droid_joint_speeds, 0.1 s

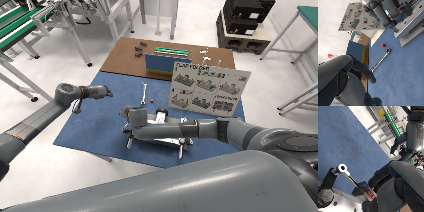R joints 29 24 -74 100 -3 -60 34, 473 69 102, 26 -20 -94, 65 76 2, 20, tips 17 28 123, 25 65 125, 6 64 124, -13 42 57. L joints 32 52 -50 67 -58 37 64, 629 201 135, 49 -7 -87, -6 99 -11, 18, tips 17 -22 124, 26 -70 125, 6 -44 75, -13 -40 66. Torso joints 855. Base. Head -12 58. Camera 118 -14 745, 52 -11 -85, -21 -98 0

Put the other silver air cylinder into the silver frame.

[0.03, 0.01, 0.04, -0.01, 0.16, 0.02, -0.06, 0.95, 0.000, 0.000, 0.000, 0.000, 0.000, 0.000, 0.000, 0.000, 0.000, 0.000, 0.000, 0.000, 0.00, 0.00, 0.00, -0.01, 0.00, 0.00, 0.00, 0.81, 0.000, 0.000, 0.000, 0.000, 0.000, 0.000, 0.000, 0.000, 0.000, 0.000, 0.000, 0.000, 0.000, 0.000, 0.000, 0.00, 0.00, 0.00]
